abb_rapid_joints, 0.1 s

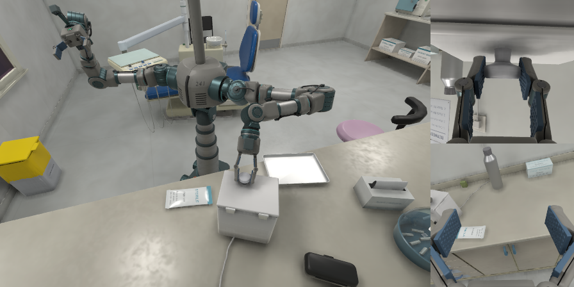R joints 88 55 -18 110 -84 82 24, 450 -242 539, 69 67 -27, 65 -74 -17, 96. L joints 47 100 -31 137 -120 68 66, 439 439 233, 73 23 -65, -30 95 0, 39. Torso joints 323. Base. Camera 851 576 773, -64 -38 -67, -49 87 -3
T_ROB_R: MoveAbsJ [88.2,55.1,-17.6,110.4,-84.5,81.6,24.2], vmax, fine, tool0;
T_ROB_R: g_MoveTo 96.0;
T_ROB_L: MoveAbsJ [47.0,100.4,-31.2,136.8,-119.7,68.5,65.7], vmax, fine, tool0;
T_ROB_L: g_MoveTo 38.8;
Set_torso [322.8];
Set_base [0.0,0.0,0.0];

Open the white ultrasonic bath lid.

T_ROB_R: MoveAbsJ [88.2,55.0,-17.7,110.3,-84.5,81.5,24.1], vmax, fine, tool0;
T_ROB_L: MoveAbsJ [47.4,94.9,-25.7,132.7,-114.3,76.2,59.7], vmax, fine, tool0;
T_ROB_L: g_MoveTo 36.0;
Set_base [0.1,0.1,0.0];
